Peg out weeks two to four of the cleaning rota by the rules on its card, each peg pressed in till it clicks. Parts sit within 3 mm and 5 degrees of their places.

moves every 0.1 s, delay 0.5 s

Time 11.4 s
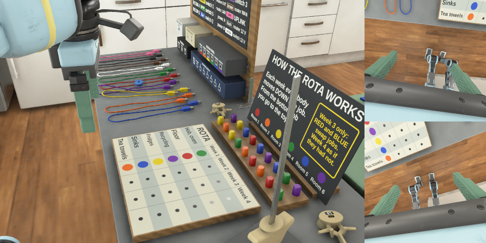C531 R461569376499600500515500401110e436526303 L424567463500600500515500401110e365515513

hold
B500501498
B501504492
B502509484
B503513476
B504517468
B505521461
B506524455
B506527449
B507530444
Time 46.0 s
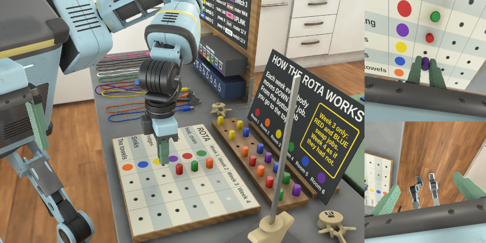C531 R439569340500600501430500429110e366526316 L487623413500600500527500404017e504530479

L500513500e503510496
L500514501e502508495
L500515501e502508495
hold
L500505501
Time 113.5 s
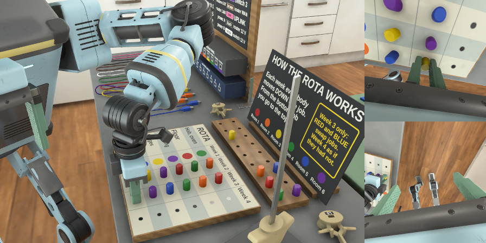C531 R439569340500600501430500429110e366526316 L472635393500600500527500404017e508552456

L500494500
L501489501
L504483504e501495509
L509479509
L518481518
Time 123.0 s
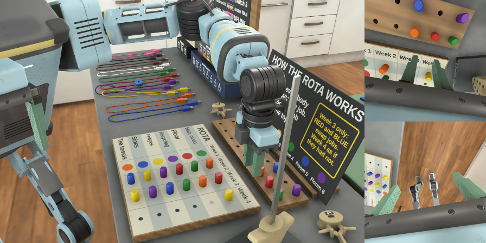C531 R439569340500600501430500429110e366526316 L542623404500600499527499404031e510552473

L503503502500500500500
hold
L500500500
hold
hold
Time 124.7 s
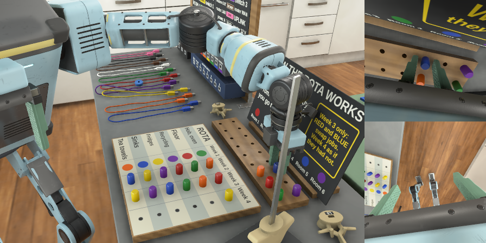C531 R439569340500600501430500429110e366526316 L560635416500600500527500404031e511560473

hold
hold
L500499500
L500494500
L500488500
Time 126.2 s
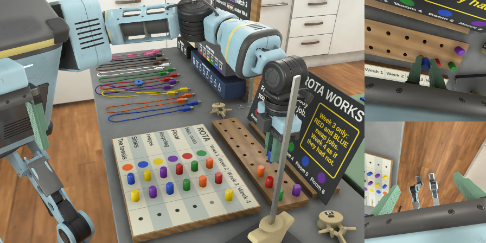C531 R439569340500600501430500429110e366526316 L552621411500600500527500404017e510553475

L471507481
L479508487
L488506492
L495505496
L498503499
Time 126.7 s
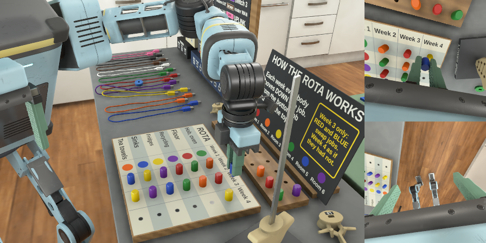C531 R439569340500600501430500429110e366526316 L526620395500600500527500404017e510550469

hold
L500500500
hold
L500502500
L500510499
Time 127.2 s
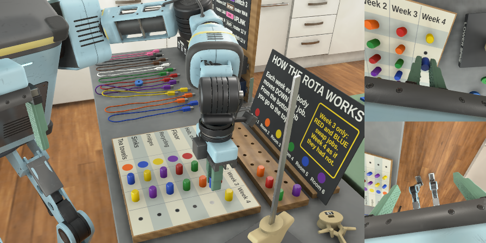C531 R439569340500600501430500429110e366526316 L516623389500600500527500404017e509550464

L501518499
L501519499
L500515500
L500513501
L500513500
L500514500
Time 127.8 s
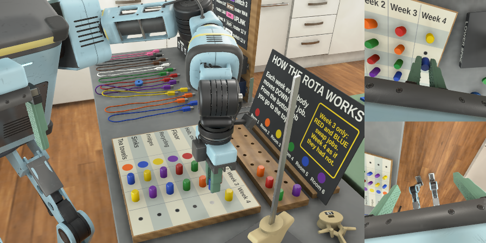C531 R439569340500600501430500429110e366526316 L515625389499600500527500404017e509550463

L500516500
L500516500
L500515500500501500500
L500505500
L500500500
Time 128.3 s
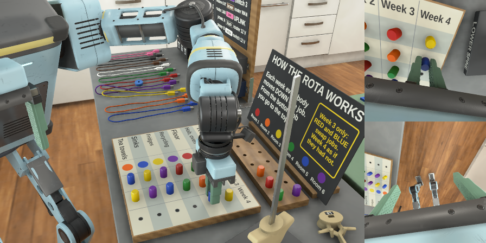C531 R438569340500600501430500429110e366526316 L515633389499600500527500404017e509554462

L500499500500500500500
hold
hold
hold
L500499499500500500514
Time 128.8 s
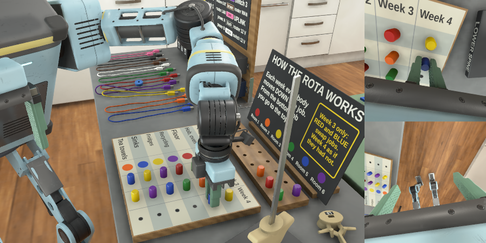C531 R438569340500600501430500429110e366526316 L515635389500600500526500404017e509554462

hold
L500499500
hold
L500499501
L500495500
L501489500
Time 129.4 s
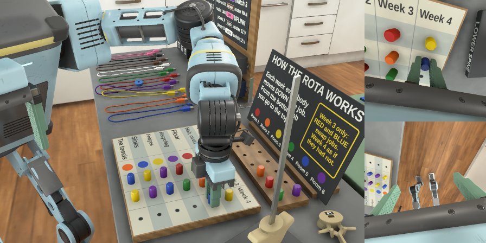C531 R439569340500600501430500429110e366526316 L515635388500600500526500404025e509554462

L505482503
L510478508e502494512
L521481517
L532487525
L541493532
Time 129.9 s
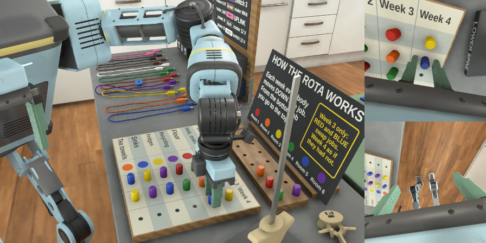C531 R439569340500600501430500429110e366526316 L515633389500600500526500404031e509554462

L544498535
L541502533500499500500
L535504528
Re500500500 L527505521e501508508
L519505515
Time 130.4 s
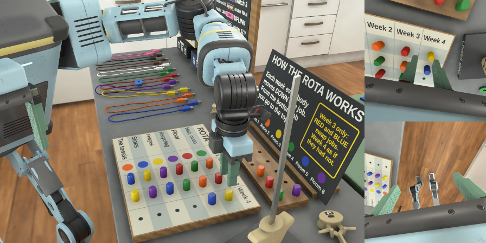C531 R439569340500600501430500429110e366526316 L527623397500600500526500403031e510551469

L512505509
L506505504
hold
hold
hold
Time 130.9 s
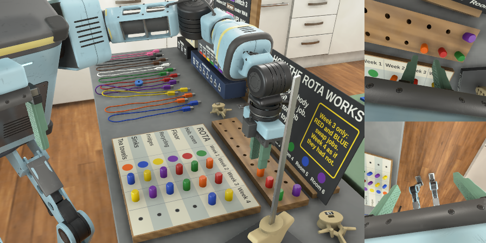C531 R439569340500600501430500429110e366526316 L546625411500600499527499404031e510553478

hold
L500506500
L499512501
L499517501
L500517500
L500514500
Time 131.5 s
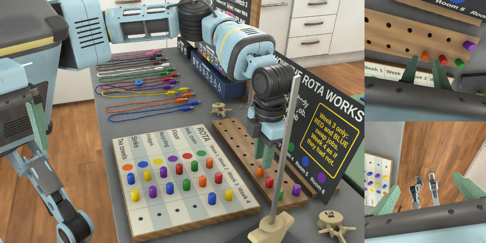C531 R439569340500600501430500429110e366526316 L548626413500600500527500404031e510554478

L500509500
hold
hold
hold
L500500500500500500470
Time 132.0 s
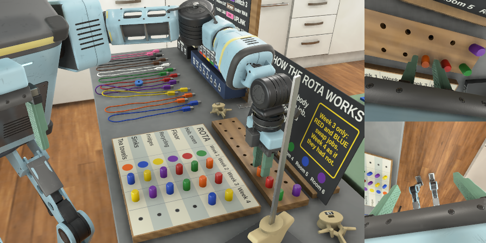C531 R439569340500600501430500429110e366526316 L548634413500600500527500404031e511557478

hold
hold
hold
hold
hold
L500497500
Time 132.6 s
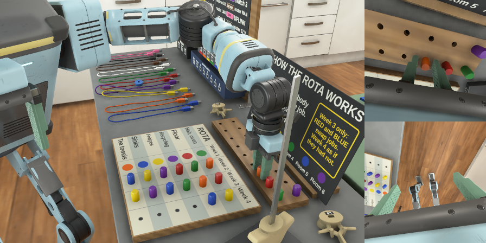C531 R439569340500600501430500429110e366526316 L548635413500600499527499404023e511558477

L500492500
L498484499
L496477497
L489473492
L478473485
L466478477e499489495
L457487470e499492489
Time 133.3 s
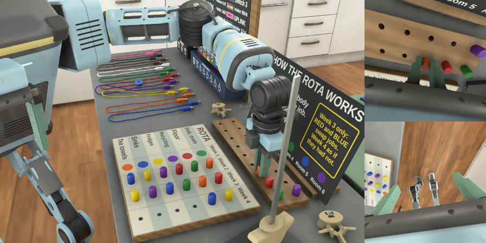C531 R439569340500600501430500429110e366526316 L548634413500600500527500404017e511557477

L452495467e499493483
L451499467e499495479
L454500469e498495478
L459504473e498498476
L467506478e498500479
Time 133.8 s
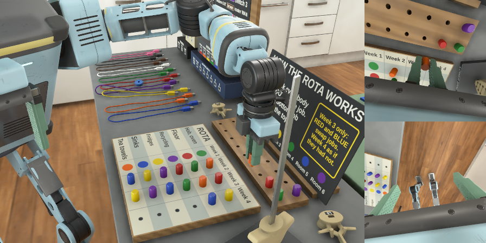C531 R439569340500600501430500429110e366526316 L539621407500600499527499404017e510550478

L476507483e498501483
L485508490e499503489
L492506495
hold
L499502500
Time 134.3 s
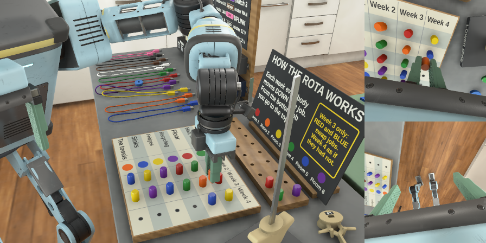C531 R439569340500600501430500429110e366526316 L513620391500600500527500404017e509548466

hold
hold
L501509500
L501518500
L500520500
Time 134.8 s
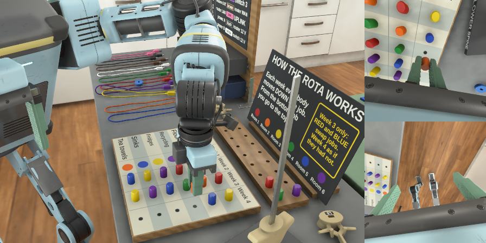C531 R439569340500600501430500429110e366526316 L505623386500600500527500404017e508548461

L500516500
L500514500
L500513500
L500513500
L500515500
L501515500
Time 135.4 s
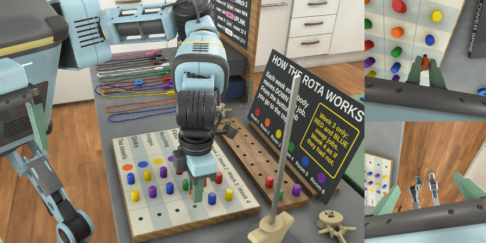C531 R439569340500600501430500429110e366526316 L506629386500600500527500404017e508551460

hold
L501506500
L500500500
L500499500
hold
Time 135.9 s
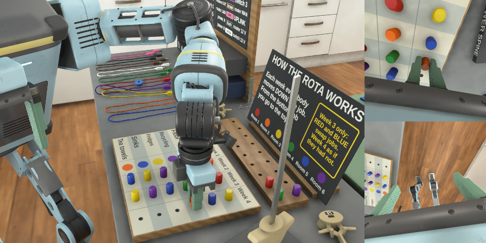C531 R438569340500600501430500429110e366526316 L505634386500600500527500404017e508553459

hold
hold
L500499500500501500514
hold
hold
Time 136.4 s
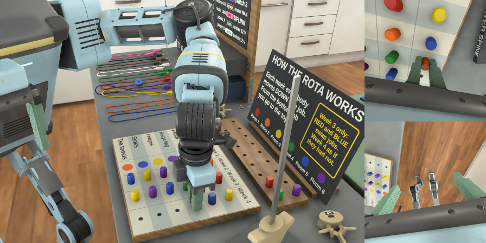C531 R439569340500600501430500429110e366526316 L505634386500600500527500404017e508553459

hold
L500499500
L500495500
L501490500
L503484502e501495505
L508480505e501495510
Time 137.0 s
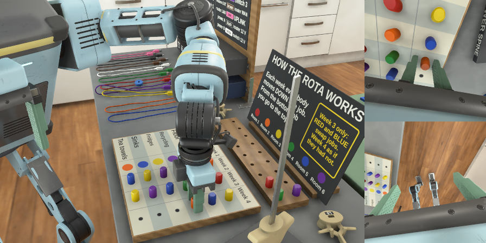C531 R439569340500600501430500429110e366526316 L505634386500600500526500404031e508553459

L518481513
L528485520
L537492526
L541497529
L543499531
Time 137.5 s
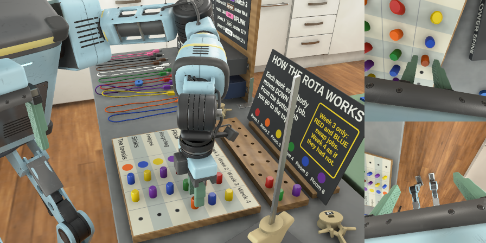C531 R439569340500600501430500429110e366526316 L506629386500600500526500403031e508551460

L542499530e501506521
L537500527e501507516
L532501523e501506510
L525500517500499500500
L518501513
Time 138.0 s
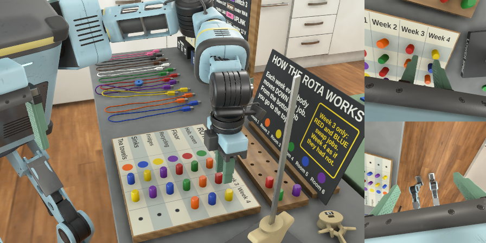C531 R439569340500600501430500429110e366526316 L525623398500600500526500403031e510549471

L511500508
L506500504
L502500502
hold
L500500500
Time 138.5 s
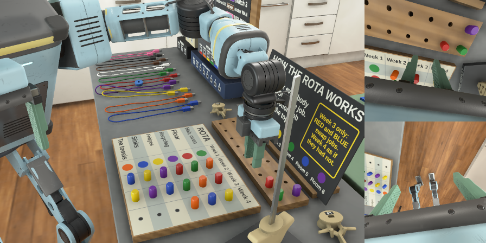C531 R439569340500600501430500429110e366526316 L542623410500600499527499404031e510552479

hold
B501500500
B509497500
B523491500
B537486500
B543484500
B540485500
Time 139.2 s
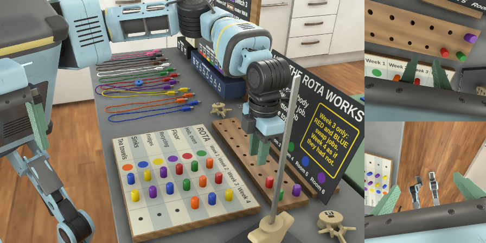C531 R439569340500600501430500429110e366526316 L545623412500600499527500404031e510552480

L500500501 B529489500
B514495500
hold
hold
hold
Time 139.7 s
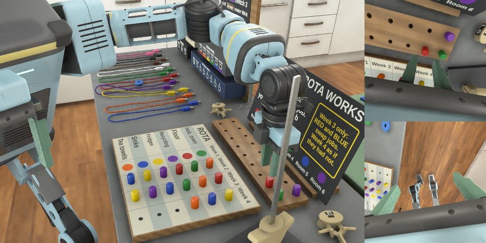C531 R445569326500600501430500429110e372526302 L551623399500600500527500404031e516552467

hold
hold
hold
hold
L499508501
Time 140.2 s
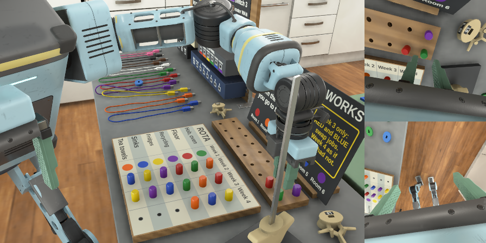C531 R448569320500600501430500429110e376526295 L555623391500600499527500404031e520552459

L499515502
L500515502
L500512500
L499514500
L500516500
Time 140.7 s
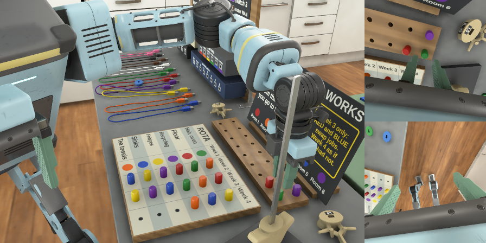C531 R448569319500600501430500429110e376526295 L555623391500600499527500404031e520552459

L500514500
L500509500
L500504500
hold
hold
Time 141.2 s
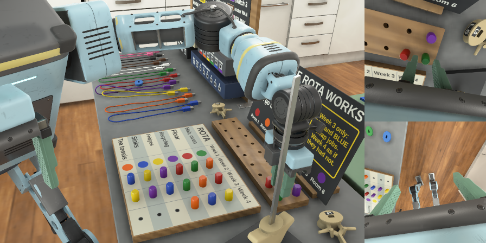C531 R448569319500600501430500429110e376526295 L554631392500600499527500404031e520555459

hold
L500500500500500500470
hold
hold
hold
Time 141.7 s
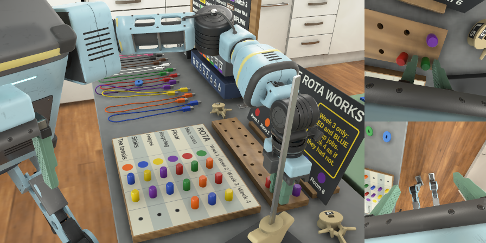C531 R448569319500600501430500429110e376526295 L554635392500600499527500404031e520557458

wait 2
L500497500
L500492500
L499485500
L497478499
L488474498
L476473496
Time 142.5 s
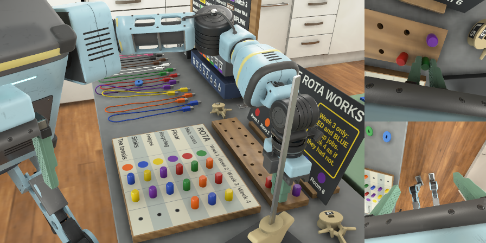C531 R448569319500600501430500429110e376526295 L554635392500600499527500404017e520557458

L463477493e498490510
L453485491
L447493491
L445497491
L444500490
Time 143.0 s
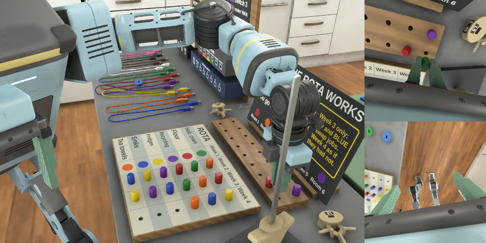C531 R448569319500600501430500429110e376526295 L552626392500600499527499404017e520553460

L444501490e501499492
L448502491e501499490
L455505492
L464507494
L473506495
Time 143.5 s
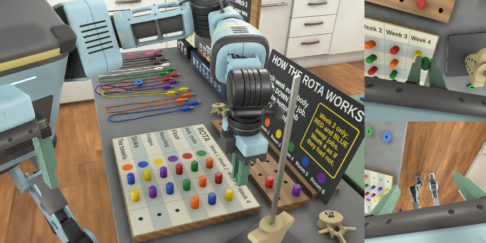C531 R448569319500600501430500429110e376526295 L527619388500600500527500404017e519547464

L482506497
L491506498
L497504499500501500500
hold
hold
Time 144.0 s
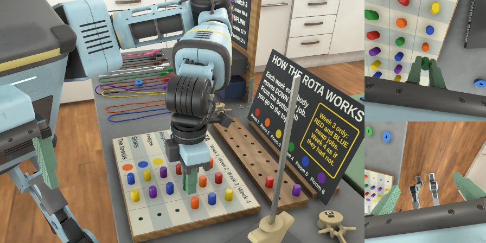C531 R448569319500600501430500429110e376526295 L501621384500600500527500404017e519546457

L500510500
L500519499
L500520499
L500516500e502511499
L500514500
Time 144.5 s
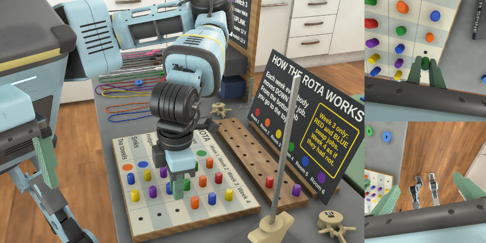C531 R448569319500600501430500429110e376526295 L496623383500600500526500404017e519546454

L500514501
L500513500
L500515500
L500515500
hold
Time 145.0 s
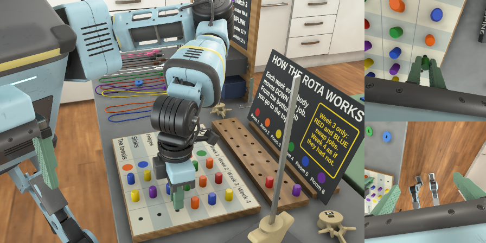C531 R448569319500600501430500429110e376526295 L496631383500600500526500404017e520550452

L500505500
L500500500
L500499500
hold
hold
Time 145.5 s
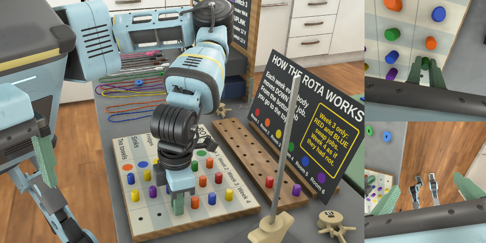C531 R448569320500600501430500429110e376526295 L496635383500600500526500404017e520552451

hold
L500499500500500500514
hold
L500499500
hold
L500499500
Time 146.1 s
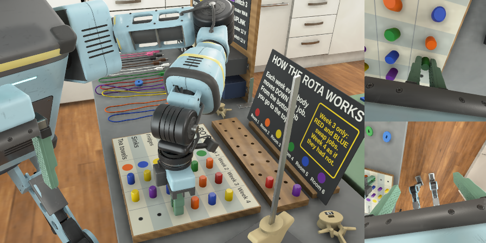C531 R448569319500600501430500429110e376526295 L496635383500600500526500403017e520552451

L500494500
L501488500
L507481502
L515478506
L528482511
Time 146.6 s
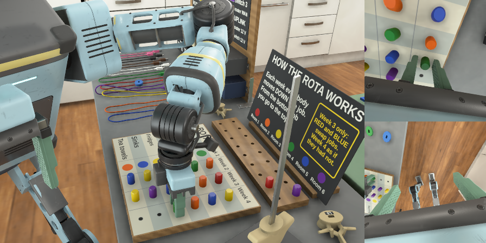C531 R448569319500600501430500429110e376526295 L496634383500600500526500404031e520551452

L542487516e499503529
L553494520
L559499523
L560501523
L558501522500499500500
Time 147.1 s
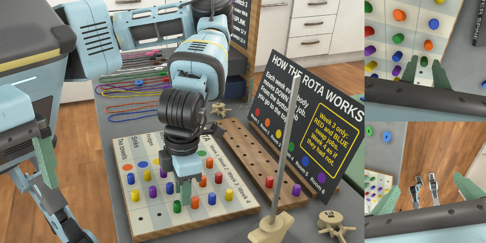C531 R448569319500600501430500429110e376526295 L500626385500600500526500403031e519548455

L553502520
L545504517e501508502
L534505513
L525506509
L515505505
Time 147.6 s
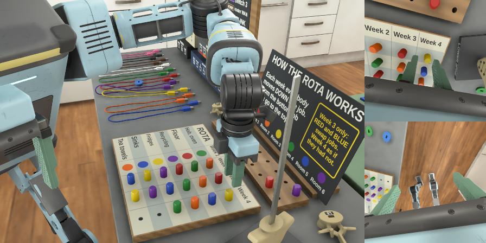C531 R448569319500600501430500429110e376526295 L530623395500600499526500404031e519550469

L507504502
L502502501
hold
L500500500
hold
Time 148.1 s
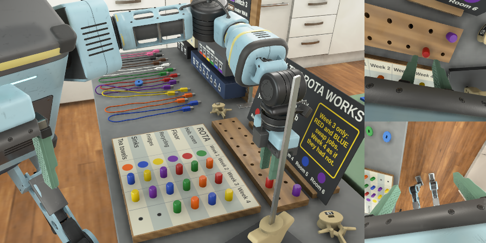C531 R448569319500600501430500429110e376526295 L551626402499600499527500404031e519553471

L500501500
L500506500
L500512500
L500516499
L500517499
L500514500
L500508500
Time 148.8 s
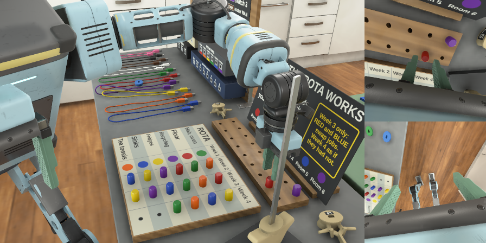C531 R448569319500600501430500429110e376526295 L552627402500600499527499404031e519553470

L500504500
hold
hold
hold
L500500500500500500470
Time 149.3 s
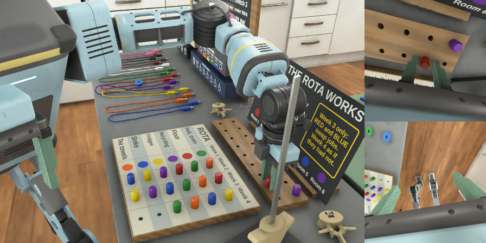C531 R448569319500600501430500429110e376526295 L552635402500600499527500404031e519555469

hold
hold
hold
L500497500
L500491500
L498483500
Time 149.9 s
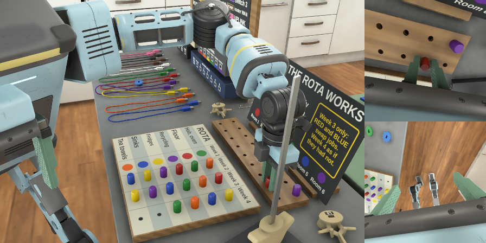C531 R448569319500600501430500429110e376526295 L552635402500600499527500404018e519556469

L494476498
L485472494
L471472489e498491505
L457478485e498492504
L447489481e499492499
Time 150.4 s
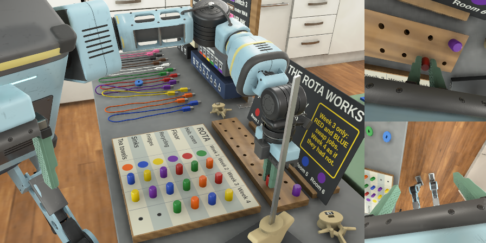C531 R448569319500600501430500429110e376526295 L551633402500600499527499404017e519555469

L442495479e501494491
L440498478
L439500477
L439501478
L443502480e502495472
